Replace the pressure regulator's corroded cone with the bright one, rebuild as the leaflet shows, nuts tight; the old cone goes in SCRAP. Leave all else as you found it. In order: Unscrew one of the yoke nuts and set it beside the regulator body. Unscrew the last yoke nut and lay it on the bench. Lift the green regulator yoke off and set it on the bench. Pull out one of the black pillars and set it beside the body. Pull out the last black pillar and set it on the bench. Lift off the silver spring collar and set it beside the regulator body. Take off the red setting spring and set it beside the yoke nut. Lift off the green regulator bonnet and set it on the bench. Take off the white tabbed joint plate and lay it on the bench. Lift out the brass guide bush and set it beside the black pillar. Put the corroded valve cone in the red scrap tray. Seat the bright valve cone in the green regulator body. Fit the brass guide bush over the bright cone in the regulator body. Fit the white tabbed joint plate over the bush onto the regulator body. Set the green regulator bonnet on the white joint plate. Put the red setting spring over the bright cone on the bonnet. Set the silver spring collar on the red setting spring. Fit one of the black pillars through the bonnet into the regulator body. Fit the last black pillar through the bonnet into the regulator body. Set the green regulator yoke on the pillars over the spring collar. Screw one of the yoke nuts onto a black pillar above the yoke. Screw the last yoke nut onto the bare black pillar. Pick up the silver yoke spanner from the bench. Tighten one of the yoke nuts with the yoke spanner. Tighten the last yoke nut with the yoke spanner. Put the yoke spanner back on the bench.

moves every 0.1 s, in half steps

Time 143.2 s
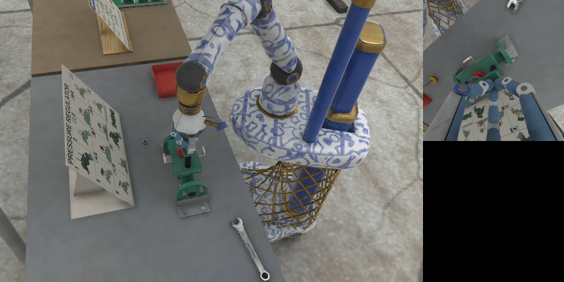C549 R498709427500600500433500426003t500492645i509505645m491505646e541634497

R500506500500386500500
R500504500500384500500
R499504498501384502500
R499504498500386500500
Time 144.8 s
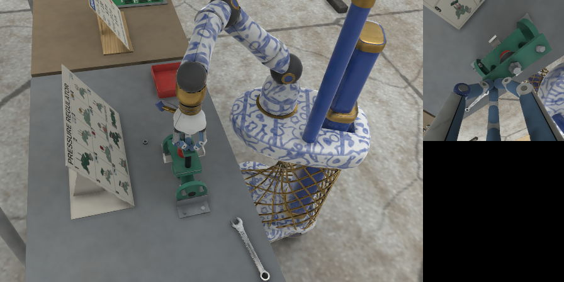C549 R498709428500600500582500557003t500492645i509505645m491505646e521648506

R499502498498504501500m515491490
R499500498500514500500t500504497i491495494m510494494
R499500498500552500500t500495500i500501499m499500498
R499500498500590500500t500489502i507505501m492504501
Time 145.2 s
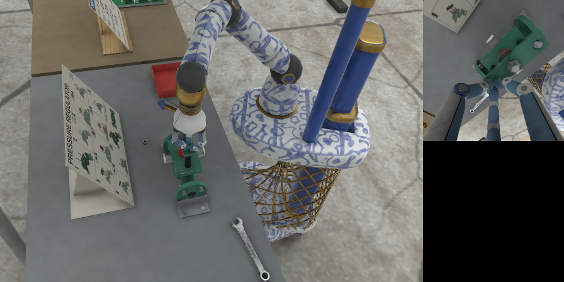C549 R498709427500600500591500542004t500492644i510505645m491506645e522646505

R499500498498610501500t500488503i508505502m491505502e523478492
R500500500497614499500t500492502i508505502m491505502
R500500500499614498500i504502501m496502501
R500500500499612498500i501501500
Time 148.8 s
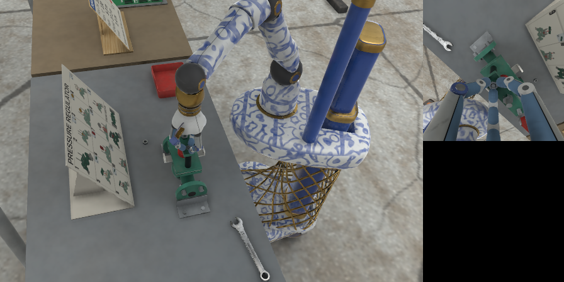C549 R498710427500600500432500573014t500486647i513508647m486507647e547632491

R500500500500386500500t500507497
R501500502500386500500i495497497m508496496
R500500500500388500500
R500500500500388500500
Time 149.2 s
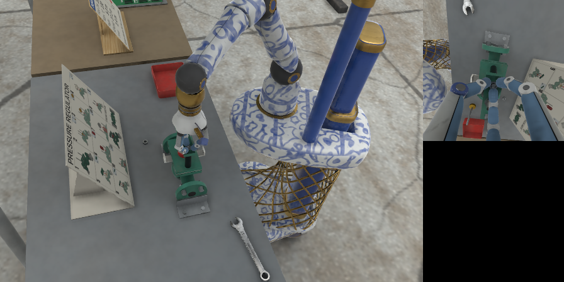C549 R498710427500600500400500499013t500486647i512507646m487507647e544633494

R500500500500386500500m507496497
R498500501500386500500
R498500501500388500500
R500500500500388500500e476510516
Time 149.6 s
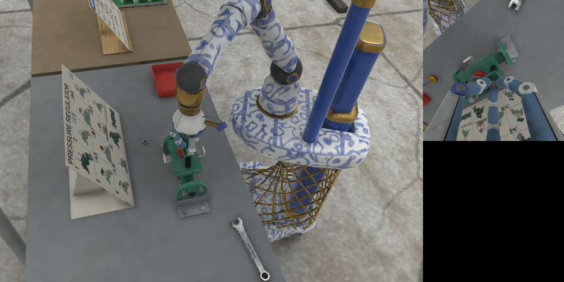C549 R498709427500600500434500425012t500486647i512507646m488507647e541634496

R499502498500386500500
R499502498500386500500
R499502498500388500500
R499502498500388500500
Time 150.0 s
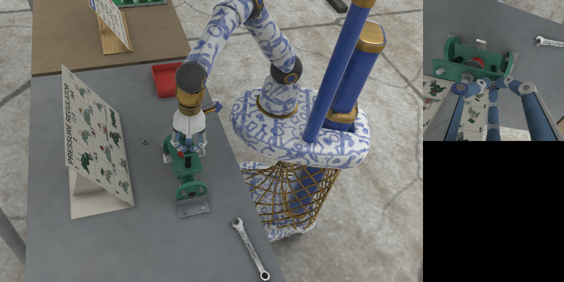C549 R498709427500600500510500401012t500486647i512507645m488507647e536637499

R500502500500386500500
R500502500501386502500
R501502497501388502500e471520514
R501500497500388500500i497497499
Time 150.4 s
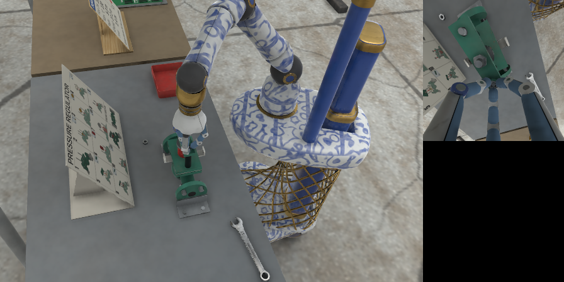C549 R498709427500600500581500441011t500486647i512507645m488506647e531640502

R500502500500386500500
R502502499500386500500
R502502499501388502500i496497498m503497498
R500504500501388502500i496498498m504499498
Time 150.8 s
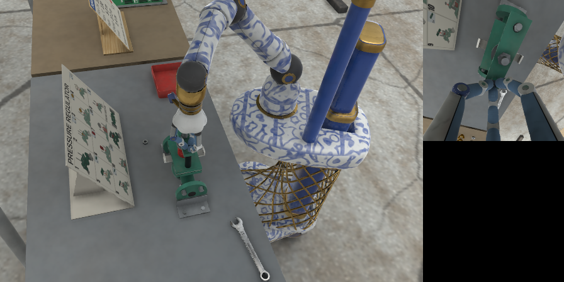C549 R498709427499600499598501520006t500491645i511506645m490504645e525644505

R500504500503394501500e467530509
R497504499502432499500
hold
hold
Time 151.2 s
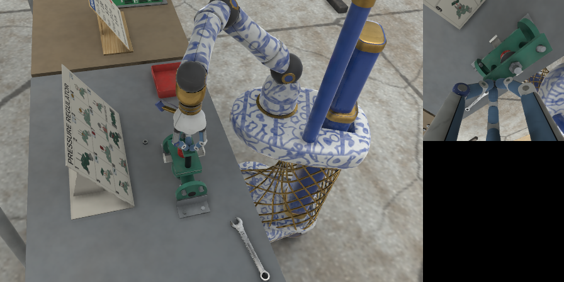C549 R498709427500600500582500557006t500491645i511507645m490505645e521648506

hold
R500504500500504500500t500499500m504498498
R500502500500516500500t500495501i501500500m499501500
R500502500500552500500t500490502i505502501m494504501
R500502500499590498500t500490502i507503501m493505501
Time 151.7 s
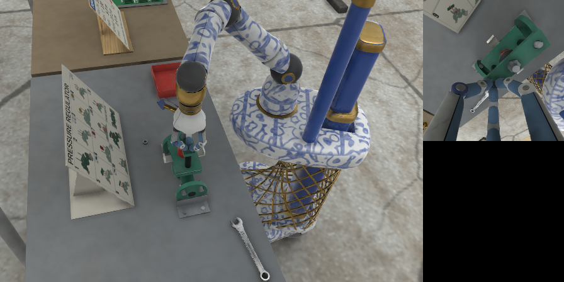C549 R498709427500600500591500543010t500487645i511507645m489506645e522647506

R500502500499610498500t500492501i507504501m492505501
R500500500500612500500t500497500i504502501m496502501
R500500500500612500500
R500500500500612500500i500500501e526482489
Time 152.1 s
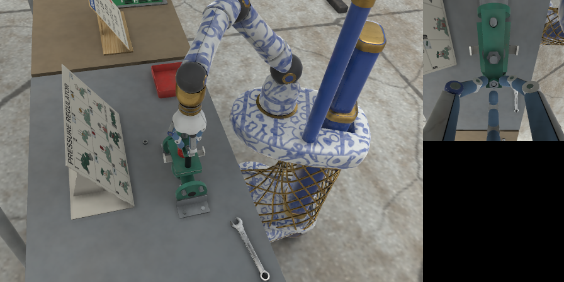C549 R498709427500600500593500463025t500480646i518510647m482510647e529641503

R501500502499612498500i499500500
R500500500499612498500
R500498500500612500500
R500500500500612500500
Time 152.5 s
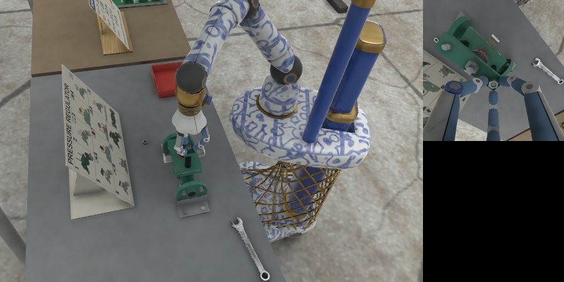C549 R498709427500600500536500407025t500480646i517510647m482510647e534638500

R501500502499612498500
R501500502499612498500
R500500500500612500500e518492490
R500500500500612500500
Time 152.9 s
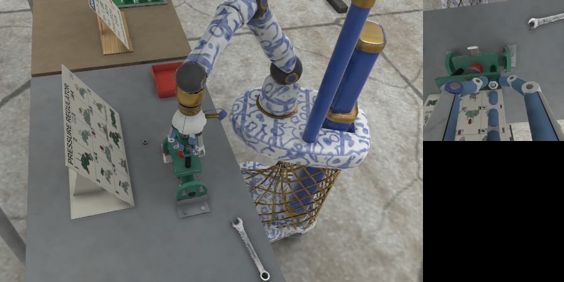C549 R498709427500600500456500410025t500480646i517510647m482510647e539635497

R500500500500612500500
R500498500500612500500
R500498500500612500500
R500500500500612500500
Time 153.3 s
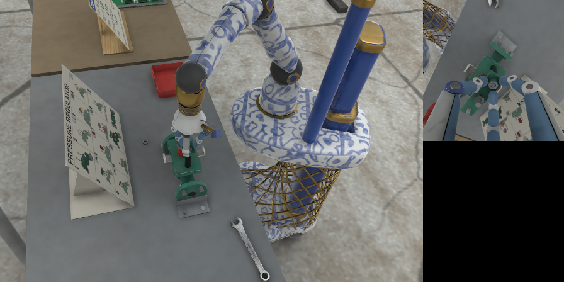C549 R498709427500600500404500472025t500480646i517510647m482510647e543634495

R500500500500612500500
R500500500500612500500
R501500502498612501500
R501500502498612501500
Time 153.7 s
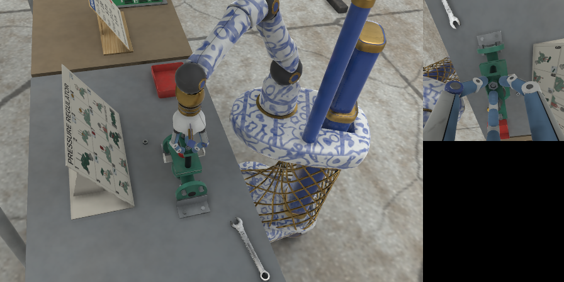C549 R498709427500600500414500552025t500480646i517510647m482510647e546632492

R501498502500612500500
R500500500499612498500
R500500500499612498500e504500494
R500500500500604500500
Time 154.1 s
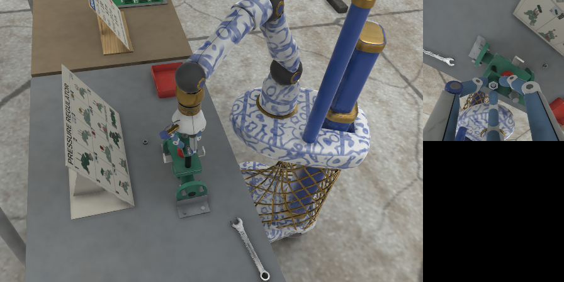C549 R498709427500600499480501598025t500480646i517510647m482510647e549632490

R500500500500566500500
R500498500500524500500
hold
R500500500
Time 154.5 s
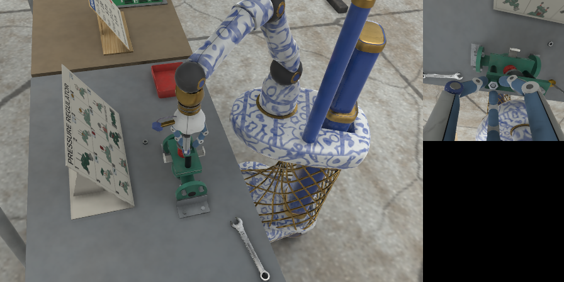C549 R498709427500600499510501600025t500480646i517510647m482510647e549632490

hold
hold
hold
R500502500500496500500t500504500i496497500m505497500
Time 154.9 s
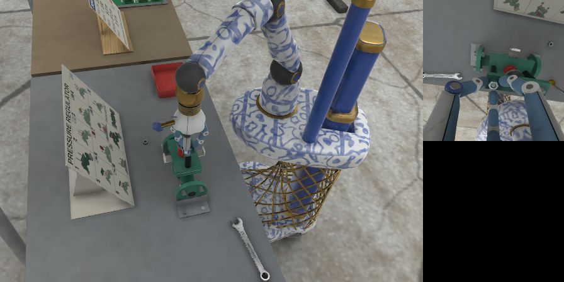C549 R498709427500600500509500600024t500480646i517510647m482510647e549632490

R500502500500486500500
R500502500500448500500t500504500i496497500m505497500
R501500502500410500500t500504501i495497500m505497500
R500500500500392500500t500504500i499500499m501500499
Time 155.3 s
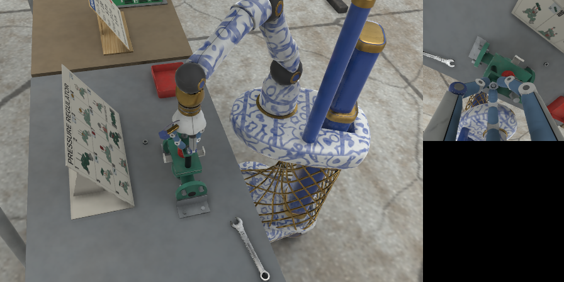C549 R498710427500600500464500593016t500484647i514508648m486507648e548632491

R500500500501388502500t500502499i496498498m505499498
R500500500501388502500t500504496i493495495m509496495
R499500503500388500500t500504497i493495496
R498500501500388500500m508497496
